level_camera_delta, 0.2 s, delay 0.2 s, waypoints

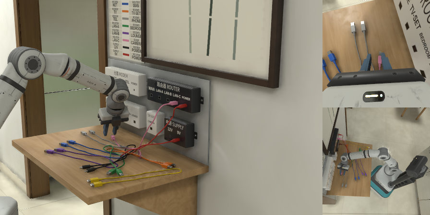R -206 531 1817, -22 85 48, 90 -1 43, 29. Base. Camera 564, 0 23 97, 100 0 0

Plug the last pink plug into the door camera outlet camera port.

R504498497508504504500 B500500500
